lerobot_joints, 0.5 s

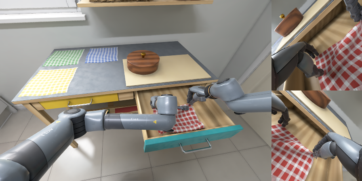R joints -46 139 9 116 17 -6 108, 527 -312 734, -1 0 -100, 98 21 -1, 0, tips 17 40 125, 24 54 126, 6 50 125, -14 43 56. L joints 56 14 -75 99 19 -96 95, 499 -126 694, 1 1 -100, -100 -9 -1, 53, tips 16 -12 123, 27 -82 125, 6 -82 125, -13 -40 67. Torso joints 464. Base. Head 0 45. Camera 131 0 1221, 71 0 -71, 0 -100 0
{"right_j1.pos": -46.4, "right_j2.pos": 138.5, "right_j3.pos": 8.7, "right_j4.pos": 115.9, "right_j5.pos": 16.8, "right_j6.pos": -5.7, "right_j7.pos": 108.1, "right_grip.pos": 0, "right_thumb_x.pos": 16.6, "right_thumb_y.pos": 40.4, "right_thumb_z.pos": 124.8, "right_index_x.pos": 24.0, "right_index_y.pos": 53.6, "right_index_z.pos": 125.8, "right_middle_x.pos": 5.6, "right_middle_y.pos": 50.4, "right_middle_z.pos": 124.5, "right_ring_x.pos": -13.6, "right_ring_y.pos": 42.8, "right_ring_z.pos": 56.1, "left_j1.pos": 56.5, "left_j2.pos": 14.1, "left_j3.pos": -75.5, "left_j4.pos": 99.0, "left_j5.pos": 19.4, "left_j6.pos": -96.0, "left_j7.pos": 94.6, "left_grip.pos": 55, "left_thumb_x.pos": 16.3, "left_thumb_y.pos": -11.9, "left_thumb_z.pos": 123.5, "left_index_x.pos": 26.7, "left_index_y.pos": -81.5, "left_index_z.pos": 124.8, "left_middle_x.pos": 5.6, "left_middle_y.pos": -81.6, "left_middle_z.pos": 124.8, "left_ring_x.pos": -13.1, "left_ring_y.pos": -40.3, "left_ring_z.pos": 66.6, "t1.pos": 463.7, "forward.pos": 0.0, "left.pos": 0.0, "turn_left.pos": 0.0, "pan.pos": -0.1, "tilt.pos": 45.0}

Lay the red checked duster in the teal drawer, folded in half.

{"right_j1.pos": -46.7, "right_j2.pos": 138.6, "right_j3.pos": 8.9, "right_j4.pos": 115.7, "right_j5.pos": 16.9, "right_j6.pos": -5.6, "right_j7.pos": 108.1, "right_grip.pos": 0, "right_thumb_x.pos": 21.8, "right_thumb_y.pos": 77.1, "right_thumb_z.pos": 106.3, "right_index_x.pos": 22.1, "right_index_y.pos": 32.0, "right_index_z.pos": 115.9, "right_middle_x.pos": 5.6, "right_middle_y.pos": 35.5, "right_middle_z.pos": 115.5, "right_ring_x.pos": -13.4, "right_ring_y.pos": 42.1, "right_ring_z.pos": 56.7, "left_j1.pos": 55.4, "left_j2.pos": 13.7, "left_j3.pos": -76.8, "left_j4.pos": 97.4, "left_j5.pos": 18.3, "left_j6.pos": -94.2, "left_j7.pos": 95.1, "left_grip.pos": 55, "left_thumb_x.pos": 17.3, "left_thumb_y.pos": -12.9, "left_thumb_z.pos": 123.5, "left_index_x.pos": 26.7, "left_index_y.pos": -80.5, "left_index_z.pos": 124.8, "left_middle_x.pos": 5.6, "left_middle_y.pos": -80.6, "left_middle_z.pos": 124.8, "left_ring_x.pos": -13.3, "left_ring_y.pos": -40.1, "left_ring_z.pos": 66.4, "t1.pos": 463.5, "forward.pos": 0.0, "left.pos": 0.0, "turn_left.pos": 0.0, "pan.pos": 0.0, "tilt.pos": 45.0}
